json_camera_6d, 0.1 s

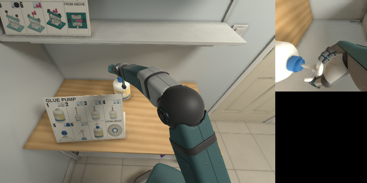R -123 -134 789, 22 -9 97, -94 -28 18, 53, tips 15 13 124, 21 80 125, 4 80 125. Base. Head 34 50. Camera 779, 0 -64 -77
{"arm": {"position": [-0.123, -0.134, 0.789], "rotation": [-0.259, 0.955, 0.147, -0.942, -0.284, 0.182], "gripper": 0.053, "thumb": [0.015, 0.013, 0.124], "index": [0.021, 0.080, 0.125], "middle": [0.004, 0.080, 0.125]}, "base": [0.000, 0.000, 0.000], "head": [0.593, 0.875]}

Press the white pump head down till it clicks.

{"arm": {"position": [-0.123, -0.135, 0.787], "rotation": [-0.259, 0.955, 0.147, -0.941, -0.284, 0.182], "gripper": 0.052, "thumb": [0.015, 0.013, 0.124], "index": [0.021, 0.080, 0.125], "middle": [0.004, 0.080, 0.125]}, "base": [0.000, 0.000, 0.000], "head": [0.590, 0.873]}
